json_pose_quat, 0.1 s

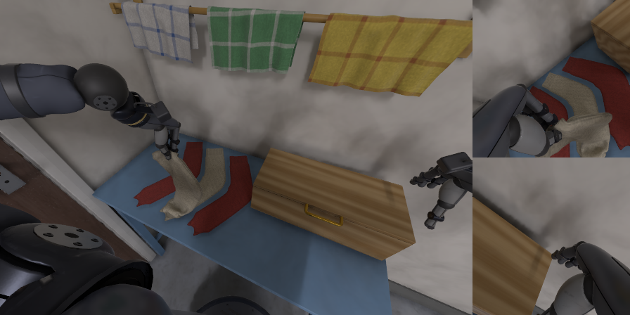R 499 -259 233, 0 0 -100, 100 0 0, 96, tips 15 -12 123, 21 106 124, 4 106 125, -13 107 122, -28 104 102. L 369 344 250, -15 0 -99, -99 -1 15, 0, tips 15 -36 124, 21 -50 126, 5 -48 125, -12 -47 122, -28 -49 109. Base. Head 25 45. Camera 124 34 588, 64 30 -71, 42 -91 0
{"right": {"position": [0.499, -0.259, 0.233], "rotation": [0.000, 0.707, 0.707, 0.000], "gripper": 0.096, "thumb": [0.015, -0.012, 0.123], "index": [0.021, 0.106, 0.124], "middle": [0.004, 0.106, 0.125], "ring": [-0.013, 0.107, 0.122], "little": [-0.028, 0.104, 0.102]}, "left": {"position": [0.369, 0.344, 0.250], "rotation": [0.055, 0.707, -0.703, -0.053], "gripper": 0.000, "thumb": [0.015, -0.036, 0.124], "index": [0.021, -0.050, 0.126], "middle": [0.005, -0.048, 0.125], "ring": [-0.012, -0.047, 0.122], "little": [-0.028, -0.049, 0.109]}, "base": [0.000, 0.000, 0.000], "head": [0.435, 0.787]}

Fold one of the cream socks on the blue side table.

{"right": {"position": [0.500, -0.260, 0.233]}, "left": {"position": [0.381, 0.345, 0.238], "rotation": [0.052, 0.707, -0.703, -0.048], "thumb": [0.020, -0.073, 0.106], "index": [0.018, -0.028, 0.114], "middle": [0.005, -0.039, 0.119], "ring": [-0.012, -0.048, 0.122]}}
